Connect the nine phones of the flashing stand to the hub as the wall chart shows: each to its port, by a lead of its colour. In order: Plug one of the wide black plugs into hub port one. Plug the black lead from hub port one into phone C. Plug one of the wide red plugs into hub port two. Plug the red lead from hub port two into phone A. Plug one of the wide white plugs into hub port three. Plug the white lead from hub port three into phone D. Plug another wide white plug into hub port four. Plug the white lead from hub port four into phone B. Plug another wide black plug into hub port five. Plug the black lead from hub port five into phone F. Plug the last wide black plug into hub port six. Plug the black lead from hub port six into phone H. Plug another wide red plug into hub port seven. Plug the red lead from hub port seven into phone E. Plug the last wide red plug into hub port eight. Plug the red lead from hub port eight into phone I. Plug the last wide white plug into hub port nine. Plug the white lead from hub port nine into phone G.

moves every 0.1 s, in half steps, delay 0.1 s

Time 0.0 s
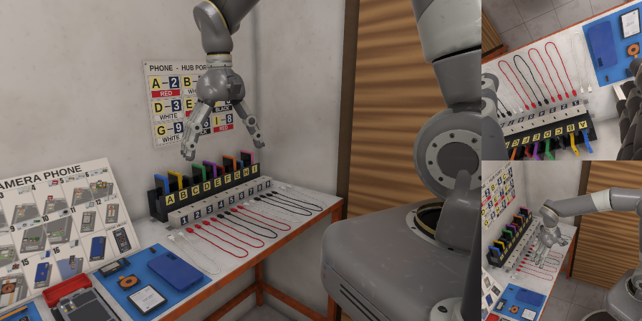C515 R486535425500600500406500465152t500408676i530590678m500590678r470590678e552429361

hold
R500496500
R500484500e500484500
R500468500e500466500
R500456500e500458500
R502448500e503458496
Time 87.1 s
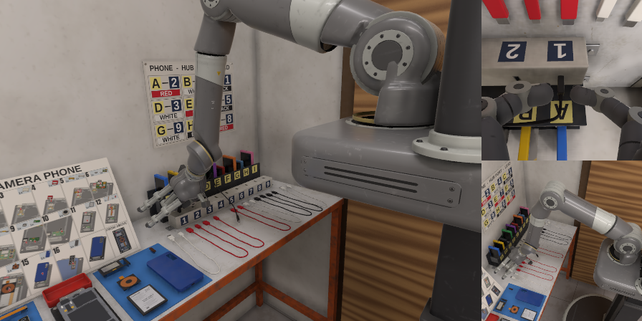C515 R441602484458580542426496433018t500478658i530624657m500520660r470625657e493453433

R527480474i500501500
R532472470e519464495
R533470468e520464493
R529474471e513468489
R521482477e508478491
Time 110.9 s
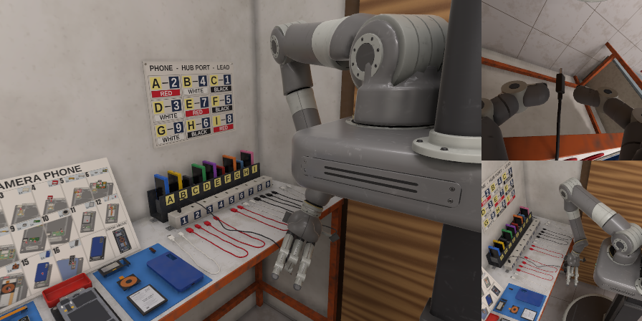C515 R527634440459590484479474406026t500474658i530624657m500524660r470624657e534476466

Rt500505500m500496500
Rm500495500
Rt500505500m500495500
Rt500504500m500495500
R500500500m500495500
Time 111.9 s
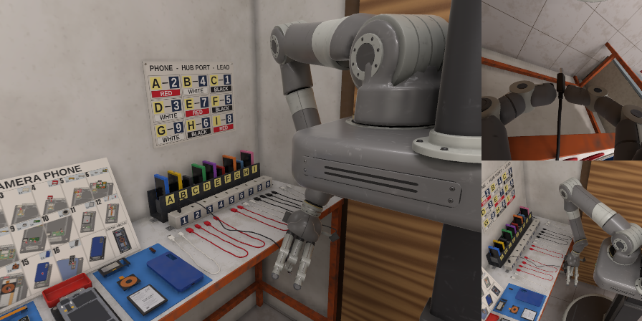C515 R527634440459590484480474406007t500482658i530624657m500512660r470624657e534476466

Rt500502498i500500501m500496497
Rt500506496i500496503m500489493r500494505
Rt500509493i500493506m500483488r500493506
Rt500510493i500493506m500482488r500492506
Rt500512494i500492506m500481488r500492506
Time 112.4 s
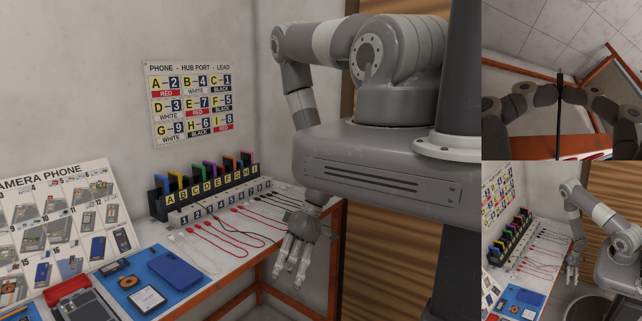C515 R527634440459590484480474406001t500485657i530620661m500509659r470619661e534476466

Rt500512494i500492506r500492506
Ri500492506m500480487r500492505
Rt500513493i500492505m500479487r500492505
Ri500492505m500478486r500492505
Ri500509494r500507496
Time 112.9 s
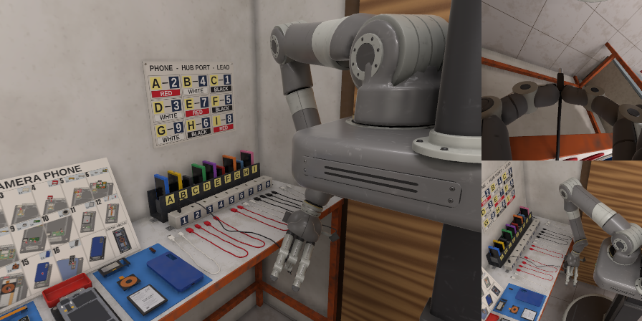C515 R527634440459590484480474406001t500485657i530609669m500509660r470608669e534476466

Ri500513491r500513491
hold
Ri500506495r500512491
Rr500509492
hold
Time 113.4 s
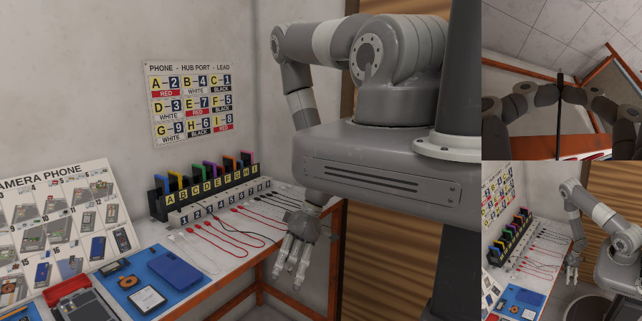C515 R527634440459590484480474406001t500485657i530618663m500509660r470621660e534476466

Ri500505496
hold
hold
hold
R501494498
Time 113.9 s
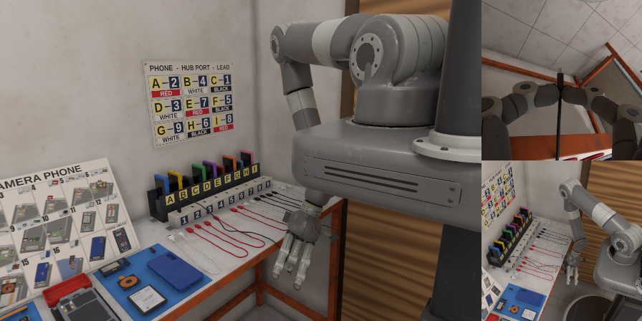C515 R527634440459590484480474406001t500485657i530624658m500509660r470626655e534476466

R502484497
R504470498
R505456496
R505438496
R501426498
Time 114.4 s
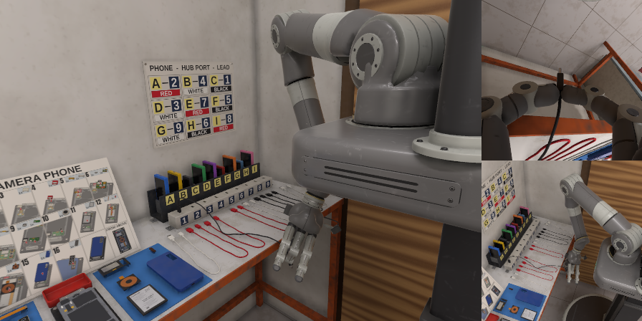C515 R528625439460590484480474405001t500485657i530624657m500509660r470626655e534470465

R499418502500498500500
R493414508
R482414517501498503500
R475416527502496504500
R469418535502496504500
